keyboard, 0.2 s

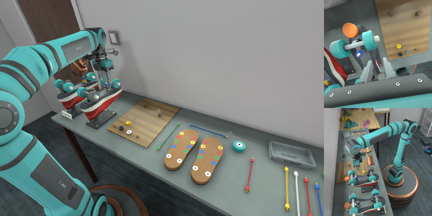R -318 376 790, 1 100 -1, 83 -1 -55, 30. Camera 1413, -3 59 81, 100 5 0

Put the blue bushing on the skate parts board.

> a16 r2 w26 q1
